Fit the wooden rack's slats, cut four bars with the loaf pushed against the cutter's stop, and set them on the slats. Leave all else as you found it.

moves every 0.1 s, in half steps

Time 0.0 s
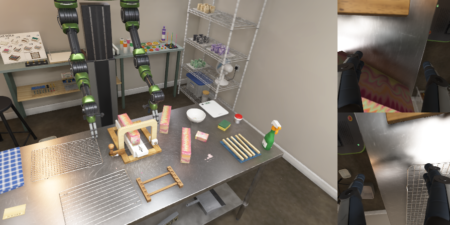C535 R391756547500600500544500410126t500425646i512574647m488574647e363670605 L490756596500600500456500590126t500575645i512426647m488426647e462670654

R499498502t500501500i500499500m500499500 L499496502t500499500i500501500m500501500
R505490488488498493500t500509500i500491500m500491500 L503478481497520497500t500491500i500509500m500509500
R514474469469496484500t500512500i500488500m500488500 L513448447494552493500t500488500i500512500m500512500
R520450457454490475500t500511500i500489500m500489500 L526418418493580489500t500489500i500511500m500511500
R517424454445484472500t500510499i500490499m500490499 L535400406492596486500t500489500i500511500m500511500
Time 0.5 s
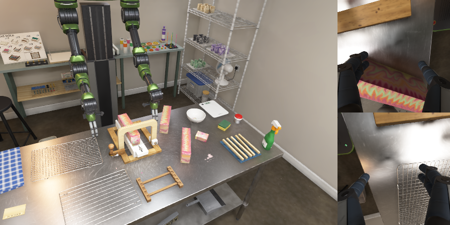C535 R394752541509598484546481413107t500437646i512561647m488561647e360676611 L493748587503600496484504599108t500563646i512438647m488438647e462666649

R510400462440474471500t500511500i500489500m500489500 L553394407495600483500t500489500i500511500m500511500
R503380472441468473500t500511500i500489500m500489500 L573392418496600478500t500489500i500511500m500511500
R497364482440460479500t500501500i500499500m500499500 L600396433498592476500t500489500i500511500m500511500
R490352492440452485500t500508500i500494500m500494500 L622406454498582471500t500489500i500511500m500511500
R482346503441446495500t500503500i500497500m500497500 L642420474498570469500t500489500i500511500m500511500
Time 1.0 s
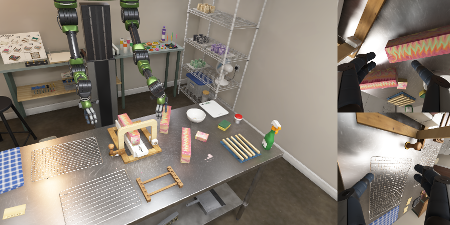C535 R395726535533581452559442444086t500448646i512551647m488551647e351688628 L512728571513598488548504588075t500547646i512454647m488454647e462657641

R474344511443442503500 L654434495495558468500t500489500i500511500m500511500
R465346518444440515500t500505500i500496500m500496500 L659444515494546469500t500489500i500512500m500512500
R455348525447436525500t500516499i500488500m500488500 L660454533491536467500t500488500i500512500m500512500
R444354532448436539500t500505500i500497500m500497500 L659460550489528468500t500488500i500512500m500512500
R433362537451436549500t500497500i500502500m500502500 L656466561487522468500t500487500i500513500m500513500
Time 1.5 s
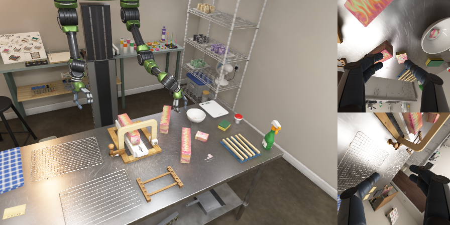C535 R388698538547567442578438493065t500460645i512542647m488542647e345693638 L541718573528594479570495571046t500532646i512469647m488469647e470660648

R421376538458440559500 L623474558489514474500t500487500i500513500m500513500
R411388539464444568500 L575484540t500497499i500502499m500502499
R403402539472452574500 Lt500491497i500507498m500507498
R396414537477458577500 Lt500496500i500505500m500505500
R413436530486470564500 Lt500491498i500507499m500507499
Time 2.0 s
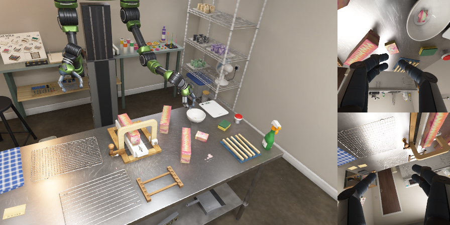C535 R369674547535574442591488540078t500452646i512548647m488548647e343694640 L558715580536589473574491567019t500518645i512482646m488482646e474665655

R445462519 Lt500485494i500512496m500512496
R473484509497494519500 L499498502t500501500i500500501m500500501
Lt500497499i500504499m500504499
Lt500508504i500495502m500495502
Li500497501m500497501
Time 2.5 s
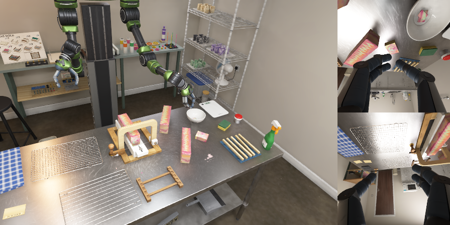C535 R364671548528577442590500544078t500452646i512548647m488548647e343694640 L558715580536589473574490567009t500513643i512487645m488487645e474665655

hold
hold
R499498502 L495496504
R499498504
hold
L497496503
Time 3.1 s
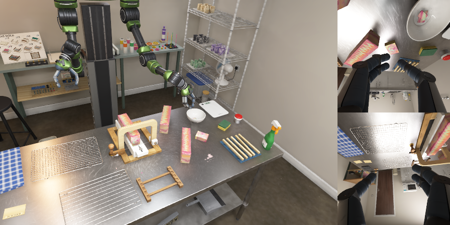C535 R364671548528577442590500544078t500452646i512548647m488548647e343694640 L557715580536589473574490567016t500517645i512484646m488484646e474665655

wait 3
L499498504
L500498506 B500501499
B500501498
L500498508 B500501497
L501498512500498500500 B500502497
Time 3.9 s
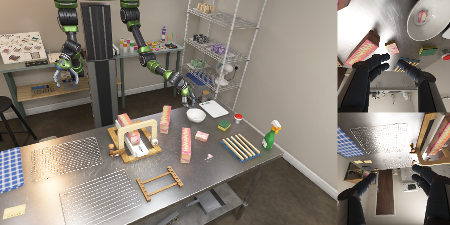C535 R363670548528577442590500544078t500452646i512548647m488548647e343694641 L557715580536589472574490566016t500517645i512484646m488484646e474666655

L502496514 B500503496
L502498516500496500500 B501503495
R499498502 L503498518 B501504494
L503498518500496500500 B501505494
L504498522500496500500 B500505493
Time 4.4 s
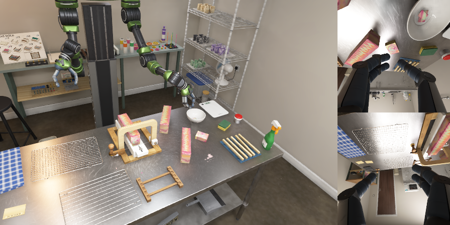C535 R362671549527577442591500542078t500452646i512548647m488548647e344694642 L557715580536589472574490566016t500517645i512484646m488484646e475667655

L505498526500496500500 B500505492
L503498528500496500500 B500505491
L504496530500494500500 B501506490
L506498531 B501507489
L506500531500494500500 B501507488
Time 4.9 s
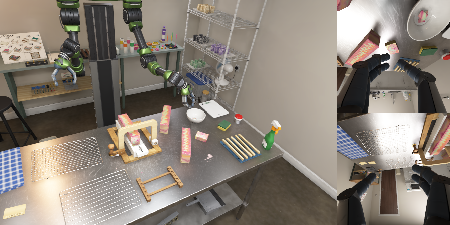C535 R359670551525577441592500539078t500452646i512548647m488548647e345694644 L557714580536589472574490566016t500517645i512484646m488484646e476670656

L507500535500494500500 B501507488
L508498537500492500500 B501508488
L507498540500492500500 B501509487
L509498541500492500500 B501509485
L510498543499492498500 B501509485
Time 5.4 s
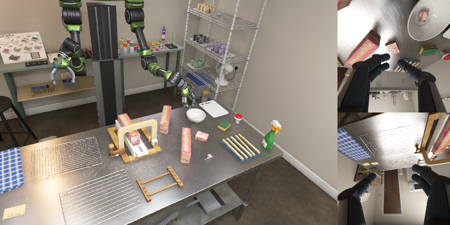C535 R356670553522577440594500534078t500452646i512548647m488548647e346694647 L557715579536589472574491566016t500517645i512484646m488484646e477673656

L508498545500492500500 B501510485
L509498547500492500500 B501511484
L511498549500492500500 B502511483
L512500551500490500500 B502511482
L512498551500490500500 B501511482
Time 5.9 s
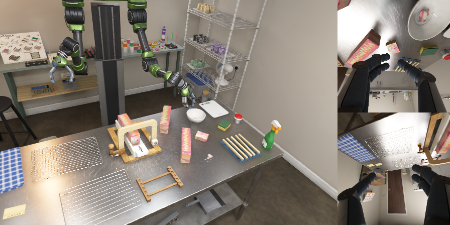C535 R352670557518577438596500528078t500452646i512548647m488548647e348694651 L557715579536589472574491566016t500517645i512484646m488484646e479677657

L510498553500490500500 B501512481
L511498557500490500500 B502512481
L511498557500490500500 B502512480
L513498557502490499500 B501513480
L514498558502488499500 B501513479
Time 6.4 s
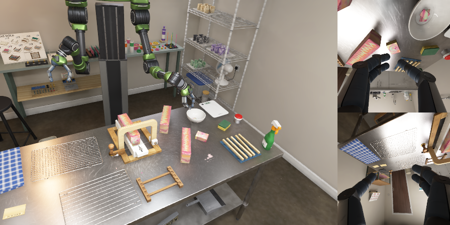C535 R347670561513577437598500521078t500452646i512548647m488548647e350694655 L557715579536589472575491566016t500517645i512484646m488484646e481681657

L515498562500488500500 B502513479
L513498563500488500500 B502514479
L513498563500488500500 B502515478
L515498564500488500500 B502514477
L516500566500488500500 B502514477
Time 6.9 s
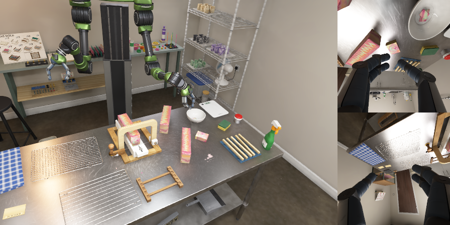C535 R343670566508577436599500513078t500452646i512548647m488548647e353694659 L557715579536589472575490566016t500517645i512484646m488484646e484684657

L514498567499488498500 B502515477
L513498569500488500500 B502515477
L514498569500488500500 B502515476
L514500569500486500500 B502515476
L514498569500486500500 B502515476
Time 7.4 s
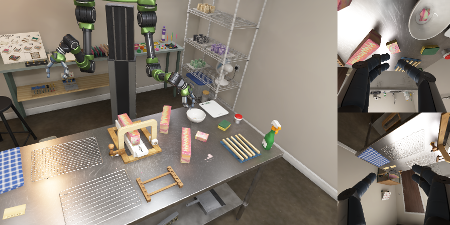C535 R339670571503577436600500505078t500452646i512548647m488548647e357694664 L557715579536589472575491566016t500517645i512484646m488484646e486688658

L515498571502486499500 B502515475
L517498570502486499500 B502516475
L516498572500486500500 B502516475
L517500572500486500500 B502516475
L518500574500486500500 B502516475
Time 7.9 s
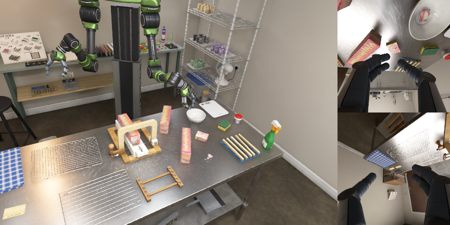C535 R334670578496577436600500494078t500452646i512548647m488548647e361694668 L557715578536589472575491566016t500517645i512484646m488484646e489691658

L516498572500486500500 B502516475
L516498572500486500500 B502516475
L516498572500486500500 B502516474
L516498572500486500500 B502516474
L516498574500488500500 B502516475
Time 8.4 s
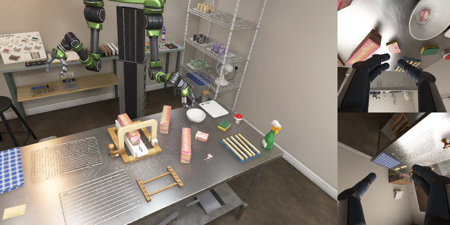C535 R330670586490577437599500485078t500452646i512548647m488548647e366694673 L556715578536589472575491566016t500517645i512484646m488484646e491694658

L518498574500488500500 B502516475
L518500574502486499500 B502516475
L517500572502486499500 B502516474
L516498572500486500500 B502516475
L516498572500486500500 B502516475
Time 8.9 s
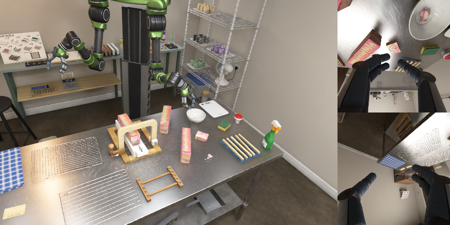C535 R327670592485577438597500476078t500452646i512548647m488548647e371694676 L556715578536589472575490566016t500517645i512484646m488484646e493696658

L515498571499486498500 B502516475
L515500571500486500500 B502515475
L517498570500488500500 B502515476
L517498570500488500500 B502515477
L515498571502488499500 B502515477
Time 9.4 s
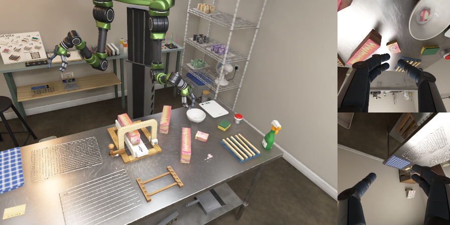C535 R325670600478577439594500466078t500452646i512548647m488548647e376694679 L556715579536589472575491565016t500517645i512484646m488484646e494697658

L516500568502486499500 B502515476
L516500566500486500500 B502515476
L516498566500486500500 B502514477
L515498564500488500500 B501514478
L515498564500488500500 B501514479
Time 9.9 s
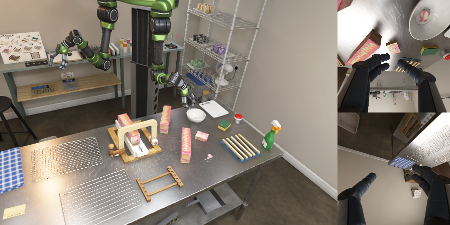C535 R323670608473577442591500458078t500452646i512548647m488548647e382694682 L556715579536589472575491566016t500517645i512484646m488484646e494697658

L515498562499488498500 B502514479
L515500562500488500500 B502513479
L514500558500490500500 B502513479
L514500558500490500500 B502512480
L513498557500490500500 B502512481
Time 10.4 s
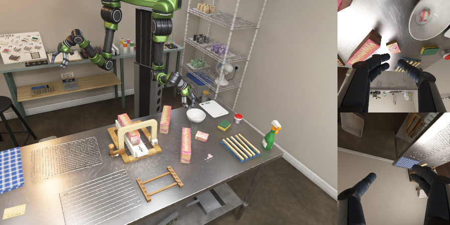C535 R323670614469577444587500451078t500452646i512548647m488548647e386694683 L556715579536589472575491566016t500517645i512484646m488484646e494697658

L513498557502490499500 B501512481
L513498555500490500500 B501512481
L515500554500490500500 B501511482
L514500550500490500500 B501511483
L511500549500490500500 B501511484
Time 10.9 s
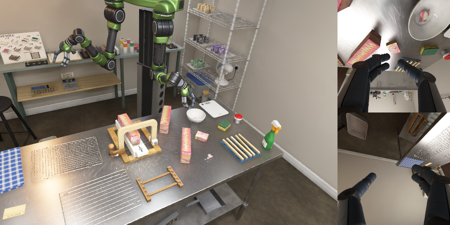C535 R322670620465577446584500445078t500452646i512548647m488548647e391694685 L556715579536589472575491566016t500517645i512484646m488484646e493696659

L511498547500490500500 B501510484
L512498544500492500500 B502509485
L512500542500492500500 B502509485
L509500541499492498500 B501509486
L509500539499492498500 B500508487
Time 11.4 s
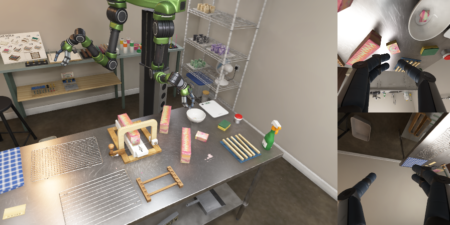C535 R322671625462577448580500441078t500452646i512548647m488548647e395694685 L556715579536589472575491566016t500517645i512484646m488484646e492695659

L510498539500494500500 B501508488
L510498537500494500500 B501508488
L509500533502494499500 B501507489
L508500529502494499500 B501506490
L508500529500494500500 B501506491
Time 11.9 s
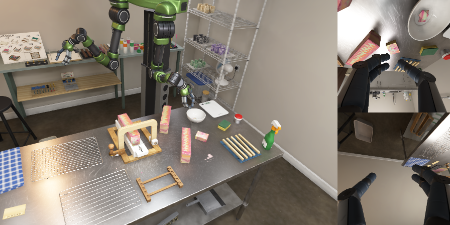C535 R323670628459577450578500437078t500452646i512548647m488548647e397694686 L556714579536589472574490566016t500517645i512484646m488484646e491693659

L507500527 B500506491
L509500525500496500500 B500505492
L508498523500496500500 B500504493
L506498521500496500500 B501504494
L505498517500496500500 B501503495
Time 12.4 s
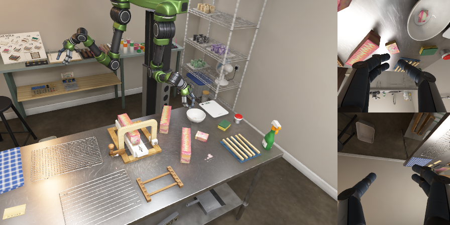C535 R323670631458577451576500435078t500452646i512548647m488548647e399694686 L557714580536589472574490566016t500517645i512484646m488484646e489692659

L504500514 B500503495
L504500514500498500500 B500502496
B500502497
L505500509500498500500
L502500508 B500501499
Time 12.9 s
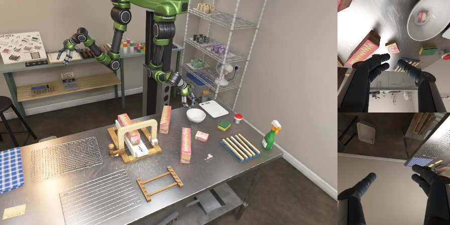C535 R323670632457577452575500434078t500452646i512548647m488548647e400694686 L556714580536589472574490566016t500517645i512484646m488484646e489692659

hold
hold
hold
hold
hold
